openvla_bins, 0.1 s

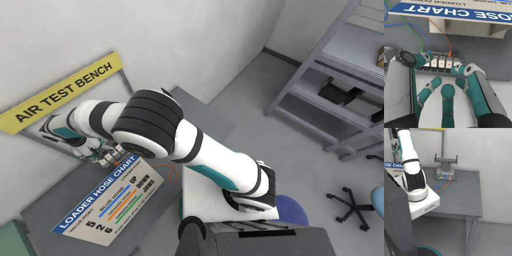R -440 112 687, -6 44 89, -100 0 -6, 54, tips 0 -59 146, 22 -7 147, 14 20 147, 12 -17 93, -21 -7 146. Base. Camera 1796, 0 -48 -87

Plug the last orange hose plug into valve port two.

129 127 125 128 128 128 86 128 128 128 128 128 128 128 128 128 128 128 128 128 128 128 128 128 128
